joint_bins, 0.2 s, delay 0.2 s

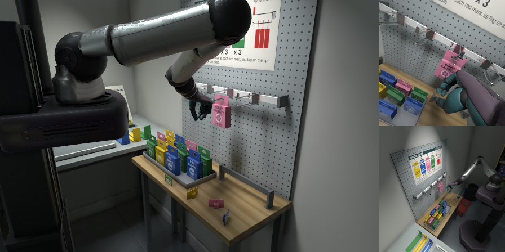R joints 32 77 69 124 37 -53 -72, 463 233 325, 5 25 -97, 96 25 11, 7, tips 15 36 124, 24 58 125, 7 58 125, -10 40 66, -22 39 60. Torso joints 913. Base. Camera 84 -667 606, 34 89 -31, 93 -36 0

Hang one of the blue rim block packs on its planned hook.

104 150 120 113 112 114 139 17 128 128 128 128 128 128 128 128 128 128 128 128 128 128 128 129 128 128 128
